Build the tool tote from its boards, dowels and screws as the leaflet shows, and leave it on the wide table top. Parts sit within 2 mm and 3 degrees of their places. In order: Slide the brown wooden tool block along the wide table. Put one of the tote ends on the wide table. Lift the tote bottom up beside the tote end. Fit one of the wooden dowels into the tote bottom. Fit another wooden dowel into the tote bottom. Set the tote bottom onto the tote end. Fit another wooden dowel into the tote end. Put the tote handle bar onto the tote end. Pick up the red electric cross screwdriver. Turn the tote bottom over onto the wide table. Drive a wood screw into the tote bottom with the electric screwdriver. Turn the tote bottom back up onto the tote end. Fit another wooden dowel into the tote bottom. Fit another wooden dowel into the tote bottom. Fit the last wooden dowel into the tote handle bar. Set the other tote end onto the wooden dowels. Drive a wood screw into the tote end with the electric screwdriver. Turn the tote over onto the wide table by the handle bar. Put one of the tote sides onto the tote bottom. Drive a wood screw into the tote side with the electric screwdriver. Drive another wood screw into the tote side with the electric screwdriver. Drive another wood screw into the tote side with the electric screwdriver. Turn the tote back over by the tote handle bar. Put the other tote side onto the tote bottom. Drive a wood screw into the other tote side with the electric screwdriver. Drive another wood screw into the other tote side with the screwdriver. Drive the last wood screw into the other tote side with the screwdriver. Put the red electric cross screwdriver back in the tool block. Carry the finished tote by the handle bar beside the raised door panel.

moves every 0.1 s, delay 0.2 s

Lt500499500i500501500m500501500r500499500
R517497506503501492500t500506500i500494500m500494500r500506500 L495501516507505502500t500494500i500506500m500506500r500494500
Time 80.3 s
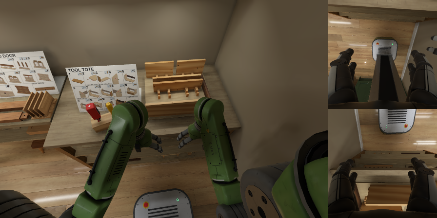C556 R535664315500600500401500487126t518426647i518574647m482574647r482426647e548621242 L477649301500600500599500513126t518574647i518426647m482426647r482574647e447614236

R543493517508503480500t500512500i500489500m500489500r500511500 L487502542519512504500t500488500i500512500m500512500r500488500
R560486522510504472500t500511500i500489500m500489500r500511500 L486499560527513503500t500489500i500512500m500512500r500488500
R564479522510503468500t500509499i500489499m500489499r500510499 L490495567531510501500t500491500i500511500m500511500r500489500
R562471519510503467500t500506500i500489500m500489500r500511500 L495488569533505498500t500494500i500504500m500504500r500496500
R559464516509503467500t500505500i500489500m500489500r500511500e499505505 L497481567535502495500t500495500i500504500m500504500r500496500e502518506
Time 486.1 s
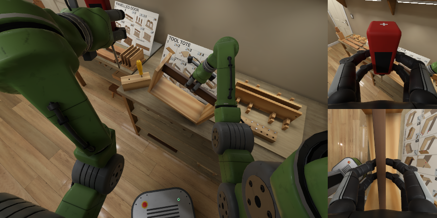C556 R532640378469594516549501587009t518487647i518512646m482512645r482487646e548605293 L461548344499534594600499501034t519525646i518474645m482475645r482525646e457602269

R482515513493503485500 L456531490499490500500
R482512506498502486500 L459536491499490500500
R482506497503501488500 L461538491500490500500
R483498485509501489500 L462539490500491500500
R483494476514501490500 L462538489500491500500
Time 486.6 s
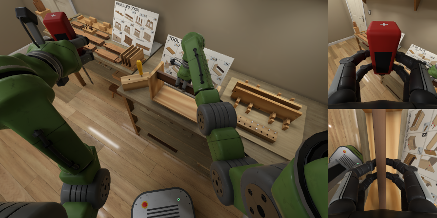C556 R524650384498600504553498585009t518487647i518512645m482512645r482487646e537600306 L436563339482535592598499520034t519525646i518474645m482475645r482525646e448615259

R484493471516500490500 L462539490500491501500
R484495470516500489500 L463539491500491501500
R484497472516500489500 L462539493500491500500
R483499473516500489500 L462540493500491500500
R483501473516500489500 L463540493499491500500
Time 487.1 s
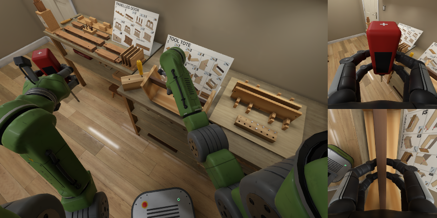C556 R516649375516595526551469580009t519487646i518512645m482512645r482487646e532611289 L415585336467534588594499535034t519525646i518474645m482475645r482525646e446630245

R483503471516500489500 L463539492500491500500t500462480i499551469m499550470r499450469
R484506471516500490500 L463538492500491500500
R484508472516500490500 L466536492500491501500
R485510473516500489500 L479522495
R486513474516500489500 L493508497500498500500
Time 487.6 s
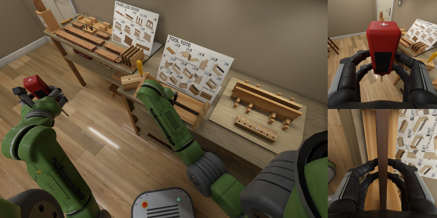C556 R507651361533579552543439566009t519488646i518512646m482512645r482487646e532622269 L394606333454535582587499550034t519525646i518474645m482475645r482525646e451638233

R487515476516500489500
R488518478516500489500
R491520481516500489500
R494523486516500489500
R500525496516501489500
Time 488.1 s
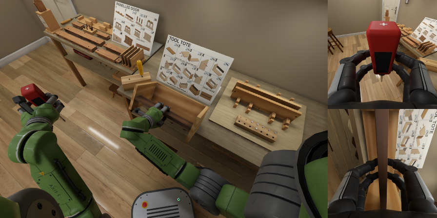C556 R499658350545554571529416545009t519488646i518512646m482512645r482488646e533629260 L389613332450535579584499554034t519525646i518474645m482475645r482525646e453639232

R506526507516501489500 L502498500
R516526520516500490500
R523525531515500490500
R528526538515500490500
R527524538514500491500
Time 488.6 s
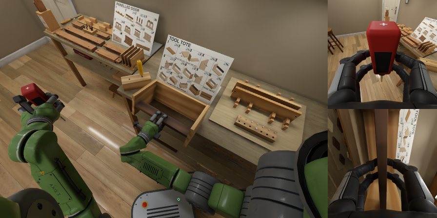C556 R499669351553522582512402518009t519488646i518512646m482512645r482488646e530635261 L389612332450535579584499554034t519525646i518474645m482475645r482525646e453639232

R519515524508499495500
R508504508503499498500
hold
R503498498
L501498498
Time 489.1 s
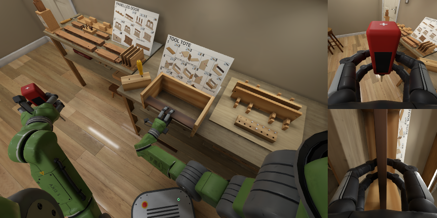C556 R509679364554500584500400500009t519488646i518512646m482512645r482488646e525637269 L389613332450535579584499554034t519525646i518474645m482475645r482525646e453639231

hold
L502498500
L503498500
hold
Li499551468m499550469r499450469e495513508
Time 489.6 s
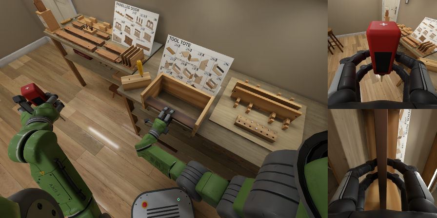C556 R509679364554500584500400500009t519488646i518512646m482512645r482488646e525637269 L389612332450535579584499554034t519525646i518474645m482475645r482525646e452639232

hold
hold
R501500500t500520490i500469482m500472484r500529484
R502500500t500502499i500496499m500497499r500503499
Rt500499500i500501500m500501500r500499500
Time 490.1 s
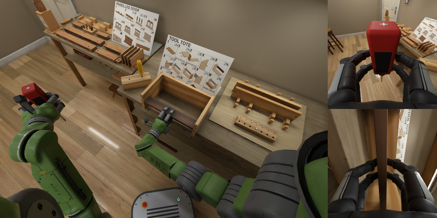C556 R509679365554500584500400500009t519488646i518512646m482512645r482488646e525637269 L389612332450535579584499554034t519525646i518474645m482475645r482525646e452640232

Rt500499500i500501500m500501500 Li499551469m499550469r499450470
R503500500500501500500t500499500i500501500m500501500r500499500
R502500498t500498500i500502500m500502500r500499500
R496500489t500492500i500508500m500508500r500493500
R488500478t500486500i500514500m500515501r500486500
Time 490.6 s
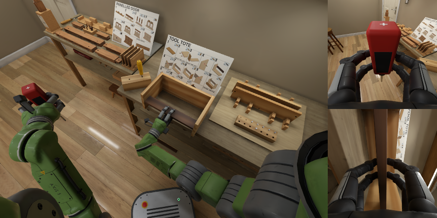C556 R509679365554500584500400500014t518485647i518515646m482515646r482485646e525637270 L389612333450535579584499554034t519525646i518474645m482475645r482525646e452640233

R481500469t500485500i500516500m500517501r500484500
R479499465m500511500
R481493469498500501500m500506500
R485484479496500503500
R493471495491499505500
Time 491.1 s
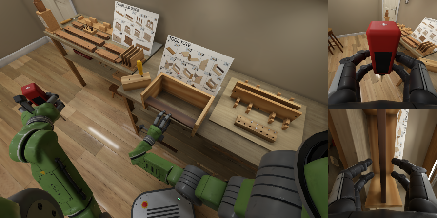C556 R502679353554500584500400500046t518469647i518530646m482531647r482469646e523638265 L389612332450535579584499554034t519525646i518474645m482475645r482525646e452640233

R501459509486499507500
R505452515485499508500
R505450517485498509500
R507453517485498509500
R511456517484498508500
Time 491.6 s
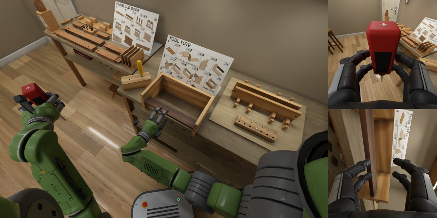C556 R499663352552521583509402519050t518467647i518533646m482533646r482467646e531635260 L389612333450535579584499554034t519525646i518474645m482475645r482525646e452640233

R519465517484499508500 Li499551468m499550468r499450470
R528471518484499508500 Li499551468m499550468r499450470
R538478518485498508500 Li499551468m499550468r499450470
R543483517485498508500e510485508 Li499551468m499550468r499450470e500501500
R546485517484499509500 Li499551468m499550468r499450470
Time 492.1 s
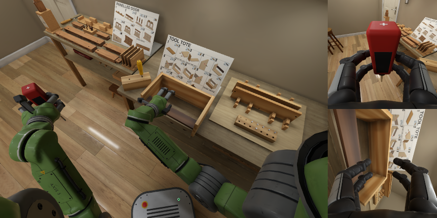C556 R506644362543552574523415547050t518467647i518533646m482533647r482467646e534627263 L389612333450535579584499554034t519525646i518474645m482475645r482525646e452640233

R546486517484499509500 Li499551468m499550468r499450470
R548490517485498508500 Li499551468m499550468r499450470
R549495516486498507500 L501499499i499551468m499550468r499450470
R551501514488499506500 Li499551468m499550468r499450470
R553507512489499506500 Li499551468m499550468r499450470
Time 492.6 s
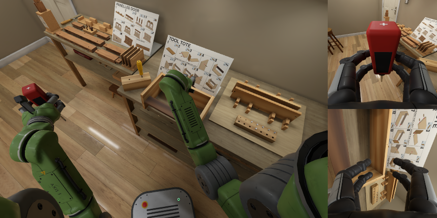C556 R530638371530577556533436570050t518467647i518533646m482533647r482467646e538620270 L389613333450535579584499554034t519525646i518474645m482475645r482525646e452640233

R554511511490499505500 Li499551468m499550468r499450470
R556512511490499505500 Li499551468m499550468r499450470
R555512511490499505500 Li499551468m499550468r499450470
R555512511490499505500 Li499551468m499550468r499450470
R555512511490499505500 Li499551468m499550468r499450470
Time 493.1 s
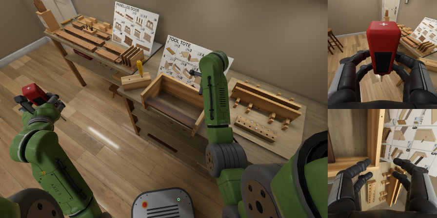C556 R557642377520590539537456582050t518467647i518533646m482533647r482467646e546615282 L389613332450535579584499554034t519525646i518474645m482475645r482525646e452640233

R556512511490499505500 Li499551468m499550468r499450470
R556512511490500505500 Li499551468m499550468r499450470
R551511511491499505500 Lt499463481i499551468m499550468r499450470
R532506506 Li499551468m499550468r499450470
R511501501499500500500 Li499551468m499550468r499450470
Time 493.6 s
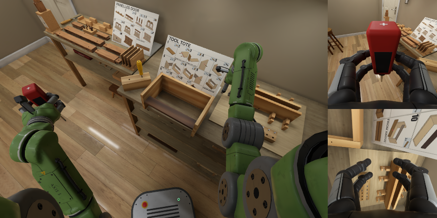C556 R586650383510597521539477589050t518467647i518533646m482533647r482467646e560606298 L389613332450535579584499554034t519525646i518474645m482475645r482525646e452640232

Li499551468m499550468r499450470
Li499551468m499550468r499450470
Li499551468m499550468r499450470
Li499551468m499550468r499450470
R500501500 Li499551468m499550468r499450470
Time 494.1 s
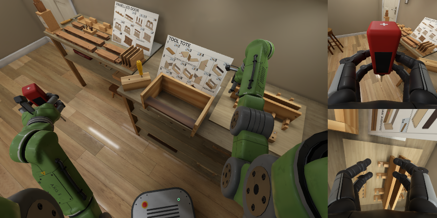C556 R595651385507598516539483591050t518467647i518533646m482533647r482467646e565603303 L389613332450535579584499554034t519525646i518475645m482475645r482525646e452640232

R500501501 Li499551468m499550468r498450471
Li499551468m499550468r498450471
Li498551468m499550468r498450471
Li498551468m498550468r498450471
Li498551468m498550468r498450471
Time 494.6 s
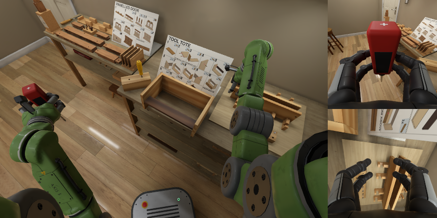C556 R595652385507598516539483590050t518467647i518533646m482533647r482467646e565603303 L389613332450535579584499554034t519525646i518475645m482475645r482525646e451640232

Li498551468m498550468r498450471 B501496497
Li498551468m498550468r498450471 B504485486
Li498551468m498550468r498450471 B508471473
Lt500463481i498551468m498550468r498450471 B510459462
Li498551468m498550468r498450471 B511453457
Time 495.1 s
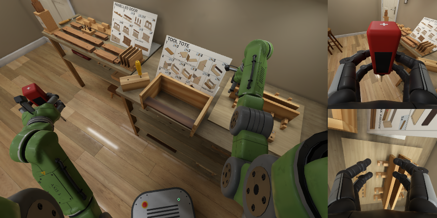C556 R596651386508598516539482590050t518467647i518533646m482533647r482467646e567603304 L390613333450535579584498554034t519525646i518475645m482475645r482525646e454640233

R506502500 Li498551468m498550468r498450471 B511453457
Li498551468m498550468r498450471 B509461464
Li498551468m498550468r498450471 B506476477
Li498551468m498550468r498450471 B502491491
Li498551468m498550468r498450471
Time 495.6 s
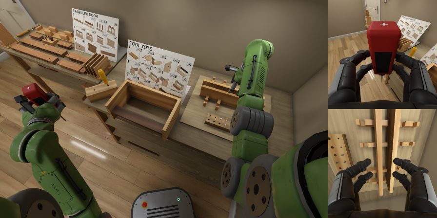C556 R594653384506599516539483591050t518467647i518533646m482533647r482467646e562603301 L388612332450535579584500554034t519525646i518475645m482475645r482525646e449640230

Li498551468m498550468r498450471
Li498551468m498550468r498450471
Li498551468m498550468r498450471
Li498551468m498550468r498450471
Li498551468m498550468r498450471
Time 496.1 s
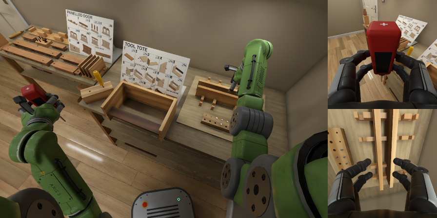C556 R595651386508598516539482590050t518467647i518533646m482533647r482467646e567603304 L390613332450535579584498554034t519525646i518475645m482475645r482525646e454640233

Li498551468m498550468r498450471
Li498551468m498550468r498450471
Li498551468m498550468r498450471
L500499499i498551468m498550468r498450471
L516495504500504500500i498551468m498550468r498450471
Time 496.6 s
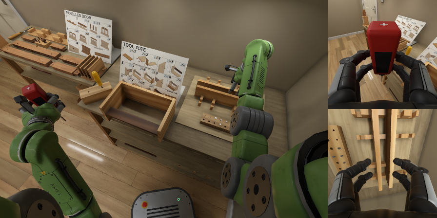C556 R595652385507598516539482590050t518467647i518533646m482533647r482467646e564603303 L389612332450535579584499554034t519525646i518475645m482475645r482525646e451640232

L536490511500509500500i498551468m498550468r498450471
L548487515500511500500i498551468m498550468r498450471
L550486515500512500500i498551468m498550468r498450471
L549486515500513500500i498551468m498550468r498450471
L549487516500513500500i498551468m498550468r498450471
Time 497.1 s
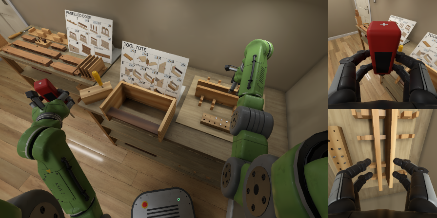C556 R595652385507598516539482590050t518467647i518533646m482533647r482467646e565603303 L401610336458535584589499545034t519525646i518475645m482475645r482525646e451639231

L550487517501513499500i498551468m498550468r498450471
R500499499 L550486516501514499500i498551468m498550468r498450471e496498517
L550486516500514500500i498551468m498550468r498450471e497499521
L550486516500513500500i498551468m498550468r498450471e499497524
L551487516500513500500i498551468m498550468r498450471
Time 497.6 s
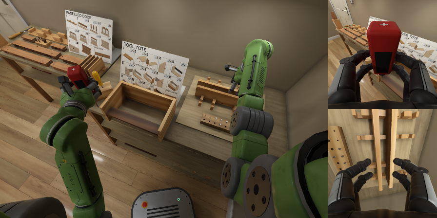C556 R595652385507598516539482590050t518467647i518533646m482533647r482467646e565603303 L429603346478535591597499524034t519525646i518475645m482475645r482525646e448638236

L550490515500513500500i498551468m498550468r498450471
L550493512500514499500i498551467m498550467r498450471
L551498510500515499500t500463481i498551467m498550467r498451471
L552503508501515500500i498551467m498550467r497450471
L552506506501515500500i498551467m498550467r497450471
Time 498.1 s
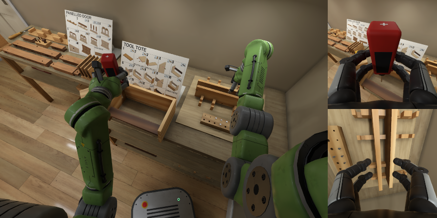C556 R595652385507598516539482590050t518467647i518533646m482533647r482467646e565603303 L456598354499535594600499501034t519525646i518475645m482475645r482525646e449636247

L552507506500515499500i498551467m498550467r497450471
L553507506500515499500i498551467m498550467r497450471
L552507506500515500500i498551467m498550467r497450471e509501513
L552507506500515500500i498551467m498550467r497450471e510501515
L552507506500515499500i498551467m498550467r497450471e511499515
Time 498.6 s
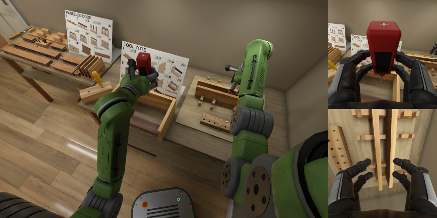C556 R595652385507598516539482590050t518467647i518533646m482533647r482467646e565603303 L485601358524535591597499475034t519525646i518475645m482475645r482525646e453636251

Re500498501 L552508506501515499500i498551467m498550467r497450471e511499515
L550512504501514500500i498551467m498550467r497450471
L549515501500514500500i498551467m498550467r497450471
L547520497500514499500i498551467m498550467r497450471
L545524495500514499500i498551467m498550467r497450471
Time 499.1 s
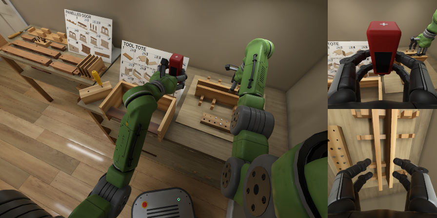C556 R595651385507598516539482590050t518467647i518533646m482533647r482467646e564602303 L513606362546535582587500451034t519525646i518475645m482475645r482525646e458635258

L545527495500514500500i498551467m498550467r497450471
L545528495500514500500i498551467m498550467r497450471
L545528494500514499500i498551467m498550467r497450471
L544527494501514499500i498551467m498550467r497450471
L542525495501513499500i498551467m498550467r497450471
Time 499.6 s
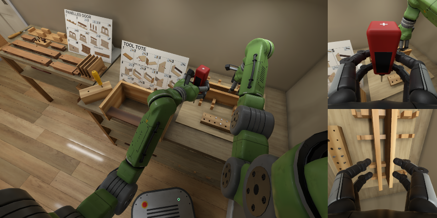C556 R595651385507598516539482590050t518467647i518533646m482533647r482467646e564602303 L539619360564536568573499431034t519525646i518475645m482475645r482525646e463635261

L538523496500511500500i498551467m498550467r497450471
L533520496500510500500i498551467m498550467r497450471
L528517496500509499500i498551467m498550467r497450471
L523513496500508499500i497551467m498550467r497450471
L519511497500506500500i497551467m498550467r497450471
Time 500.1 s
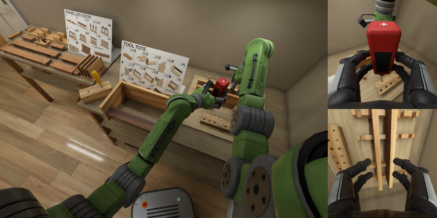C556 R594651385507598516539482590050t518467647i518533646m482533647r482467646e564602303 L562633357578535552556500417034t519525646i518475645m482475645r482525646e469635265

L515508498500505500500i497551467m498550467r497450471
L510506498i497551467m498550467r497450471
L505502498500502500500i497551467m498550467r497450471
Li497551467m497550467r497450471
L499497499i497551467m497550467r497450471
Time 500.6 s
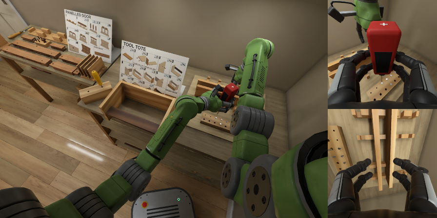C556 R594651385507598516539482590050t518467647i518533646m482533647r482467646e564602303 L572639356583535544547499412034t519525646i518475645m482475645r482525646e473633269

Li497551467m497550467r497450471
Li497551467m497550467r497451471
Li497551467m497550467r497451471
Li497551467m497550467r497451471
Li497551467m497550467r497450471
Li497551467m497550467r497450471
L498498498i497551467m497550467r497451471
Li497551467m497550467r497451471
Li497551467m497550467r497451471
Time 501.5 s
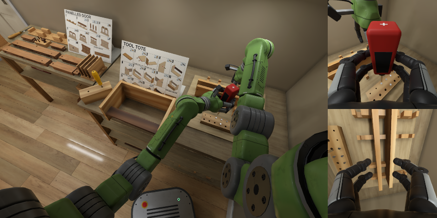C556 R594651385507598516539482590050t518467647i518533646m482533647r482467646e564602303 L572639356583535543546499411034t519525646i518475645m482475645r482525646e473633269

Li497551467m497550467r497451471
Li497551467m497550467r497451472
L499501499i497551467m497550467r497451472
L500508499501500499500i497551467m497550467r497451472
L500513499i497551467m497550467r497450472
L500514499501500499500i497551467m497550467r497451472
L499512499i497551467m497550467r497450472
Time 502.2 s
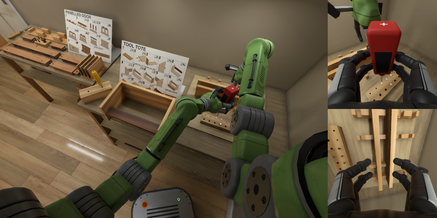C556 R594651385507598516539482590050t518467647i518533646m482533647r482467646e564602303 L573642356583534543546499411034t519525646i518475645m482475645r482526646e473633269

L499508498i497551467m497550466r497450471
L499505498i497551467m497550466r497450471
L499504498i497551467m497550466r497450471
L499504499i497551467m497550467r497450471
Li497551467m497550467r497450471
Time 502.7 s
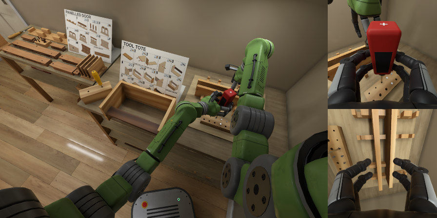C556 R594651385507598516539482590050t518467647i518533646m482533647r482467646e564602303 L573647356584534543546500411034t519525646i518475645m482475645r482526646e472635268

Li497551467m497550467r497450471
Lt500463482i497551467m497550467r497450472
Li497551467m497550467r497450472
Li497551467m497550467r497450472
Li497551467m497550467r497450471
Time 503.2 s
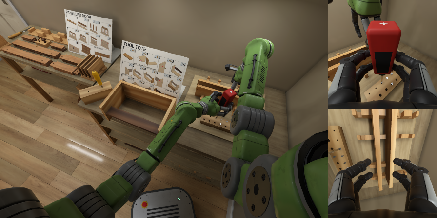C556 R594651385507598516539482590050t518467647i518533646m482533647r482467646e564602303 L573648357584533543546500411034t520525646i518475645m482475645r482526646e473635269

Li497551467m497550467r497450471
Li497551467m497550467r497450471
Li497551467m497550467r497450471
Li497551467m497550467r497450471
Li497551467m497550467r497450471
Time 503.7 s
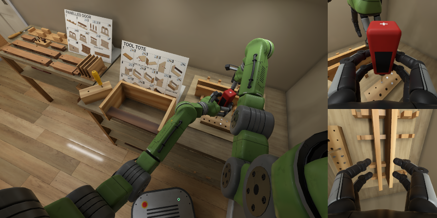C556 R594651385507598516539482590050t518467647i518533646m482533647r482467646e564602303 L573648357584533543546500411034t520525646i518475645m482475645r482526646e473635269

Li497551467m497550467r497450471
Li497551467m497550467r497450471
Li497551467m497550467r497450471
Li497551467m497550467r497450471
Li497551467m497550467r497450471
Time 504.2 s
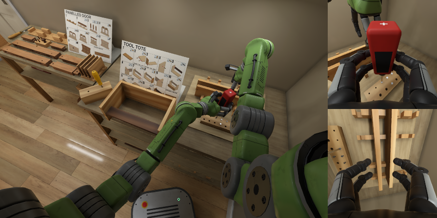C556 R594651385507598516539482590050t518467647i518533646m482533647r482467646e564602303 L573648357584533543546500411035t520525646i518475645m482475645r482526646e473635269

Li497551467m497550467r497450471
Li497551467m497550467r497450471
Li497551467m497550467r497450471
Li497551467m497550467r497450471
Li497551467m497550467r497450471
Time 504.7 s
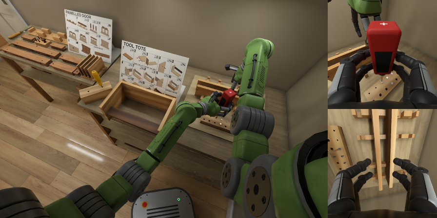C556 R594651385507598516539482590050t518467647i518533646m482533647r482467646e564602303 L573648357584533543546500411035t520525646i518475645m482475645r482526646e473635269

Li497551467m497550467r497450471
Li497551467m498550467r497450471
Li497551467m498550467r497450472
Rt500502500i500499500m500498500r500501500 L499501498i497551467m498550467r497450472
R496504499t500508500i500493500m500493500r500507500 L499495498i498551467m498550467r497450472
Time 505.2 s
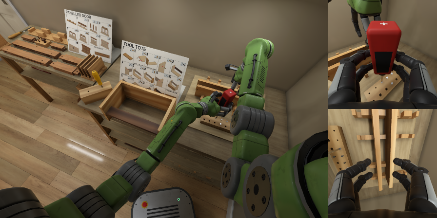C556 R594651385507598516539482590050t518467647i518533646m482533647r482467646e564602303 L573648357584533543546500411035t520525646i518475645m482475645r482526646e473635269

R493510499t500512500i500488500m500488500r500512500 L499487498i498551467m498550467r497450471
R494509498500499500500t500508498i500488498m500488498r500512498 L499480499i498551467m498550467r497450471
R497503498t500501500i500499500m500499500r500501500 L499477499i498551467m498550467r497450471
R499499498t500502500i500498500m500498500r500502500 L498473499i498551467m498550467r497450471
Rt500511497i500486496m500486496r500514496 L496468500i498551467m498550467r497450471
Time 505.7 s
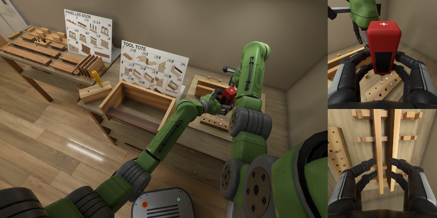C556 R593654385507598516538483591028t518478646i518522646m482522646r482478646e563604302 L573643356583534543546500411035t520525646i518475645m482475645r482526646e472634268

Rt500501500i500500501m500500501r500500501 L484468504501497500500i498551467m498550467r497450471
Rt500504499i500495499m500494499r500505499 L469469510500494500500i498551467m498550467r497450471
Rt500495502i500506502m500506502r500494502 L458473514500492500500i498551467m498550467r497450471
Ri500503501r500497501 L453474516500491499500i498551467m498550467r497450471
L452477516500491499500i498551467m498550467r497450472
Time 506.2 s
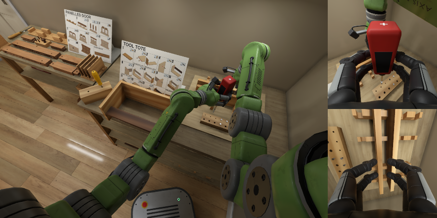C556 R592654385507598516538483591020t518482645i518518645m482517646r482482645e563604302 L564628359581534548551500414035t520525646i518475645m482475645r482526646e471632270

L453477517500491500500i498551467m498550467r497450472
L453478517500491500500i498551467m498550467r497450471
L453478516500491500500i498551467m498550467r497450471
L452479516500491500500i498551467m498550467r497450471
L451481517501491500500i498551467m498550467r497450472
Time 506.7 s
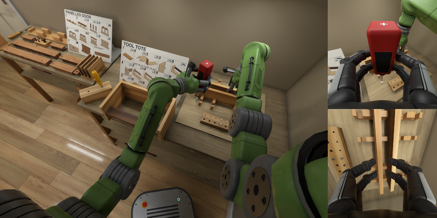C556 R593654385507598516538483591026t518479647i518521646m482521646r482479646e563604302 L539617369572534560564499423034t520525646i518475645m482475645r482526646e464632269

L450485518501491500500i498551467m498550467r497450472
L450487518500491500500i498551467m498550467r497450471
L450488518500490500500i498551467m498550467r497450471
L450489518500490500500i498551467m498550467r497450471
L450490517500490500500i498551467m498550467r497450472
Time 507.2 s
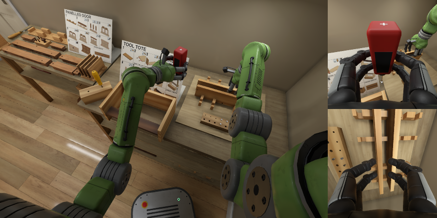C556 R593654385507598516538483591026t518479647i518521646m482521646r482479646e564604302 L513609379562533571576499435034t520525646i518475645m482475645r482526646e458630272

L450489517500490500500i498551467m498550467r497450472
L450490517500490500500i498551467m498550467r497450471
L450493518500491500500i498551467m498550467r497450471
L450497518500491501500i498551467m498550467r497450471
L449500518500490501500i498551467m498550467r498450471
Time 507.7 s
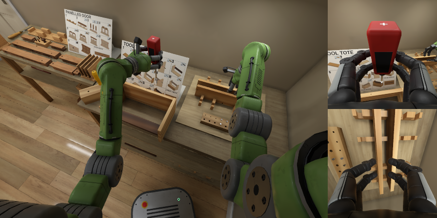C556 R593654385507598516538483591026t518479647i518521646m482521646r482479646e564604302 L487604390548534581586499449034t520525646i518475645m482475645r482526646e452628275

L449502517501490500500i498551467m498550467r498450471
L450503517501490500500i498551467m498550467r498450471
L453502516500490500500i498551467m498550467r498450471
L457502514500491500500i498551467m498550467r498450472
L462502512500493500500i498551467m498550467r498450472
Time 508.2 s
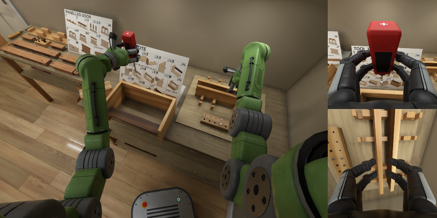C556 R593654385507598516538483591026t518479647i518521646m482521646r482479646e564604302 L460605401534534588593500464034t520525646i518475645m482475645r482526646e445625279

L467502511501494500500i498551467m498550467r498450471
L473501509501494500500i498551467m498550467r498450471
L478500507500495500500i498551467m498550467r498450471
L484500504500496500500i498551467m498550467r498450472
L487500503i498551467m498550467r498450472
